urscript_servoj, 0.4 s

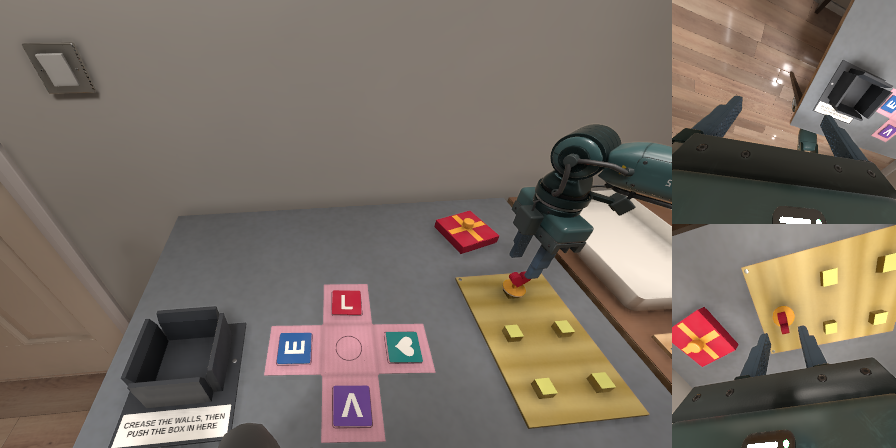R joints 83 80 -88 103 -92 85 -59, 403 -433 896, -1 0 -100, -99 14 1, 40. L joints 101 74 -84 108 -82 105 -145, 400 371 1035, -1 0 -100, 0 -100 0, 110. Torso joints 367. Base. Camera 111 -21 1304, 74 -18 -65, -24 -97 0
servoj([1.4405, 1.3979, -1.5423, 1.7950, -1.6083, 1.4878, -1.0289]) # right
rq_move(163) # right
servoj([1.7613, 1.2903, -1.4672, 1.8788, -1.4225, 1.8302, -2.5311]) # left
rq_move(0) # left
set_torso([0.367])
set_base([0.000, 0.000, 0.0000])

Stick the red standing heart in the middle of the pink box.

servoj([1.4133, 1.4098, -1.5545, 1.7847, -1.6213, 1.4467, -1.0559]) # right
